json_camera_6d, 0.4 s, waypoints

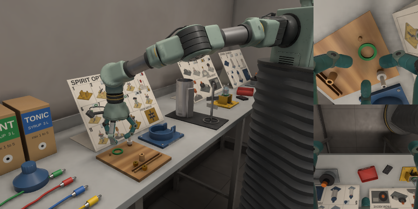R 866 -376 1383, 1 95 32, -94 11 -31, 142, tips 0 -82 147, 71 41 147, -71 41 147. L -143 130 854, 1 95 32, -78 -19 59, 46, tips 0 31 132, 27 -15 133, -27 -15 132. Base. Camera 458, -1 -95 -32
{"right": {"position": [0.866, -0.376, 1.383], "rotation": [0.331, 0.296, -0.896, -0.944, 0.109, -0.312], "gripper": 0.142, "thumb": [0.000, -0.082, 0.147], "index": [0.071, 0.041, 0.147], "middle": [-0.071, 0.041, 0.147]}, "left": {"position": [-0.143, 0.130, 0.854], "rotation": [-0.620, 0.253, -0.743, -0.785, -0.188, 0.590], "gripper": 0.046, "thumb": [0.000, 0.031, 0.132], "index": [0.027, -0.015, 0.133], "middle": [-0.027, -0.015, 0.132]}, "base": [0.000, 0.000, 0.000]}

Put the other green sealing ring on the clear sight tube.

{"right": {"position": [0.866, -0.376, 1.383], "rotation": [0.331, 0.296, -0.896, -0.944, 0.107, -0.313], "gripper": 0.142, "thumb": [0.000, -0.082, 0.147], "index": [0.071, 0.041, 0.147], "middle": [-0.071, 0.041, 0.147]}, "left": {"position": [-0.146, 0.178, 0.871], "rotation": [-0.553, 0.265, -0.790, -0.833, -0.168, 0.527], "gripper": 0.046, "thumb": [0.000, 0.031, 0.133], "index": [0.027, -0.015, 0.132], "middle": [-0.027, -0.014, 0.132]}, "base": [0.000, 0.000, 0.000]}
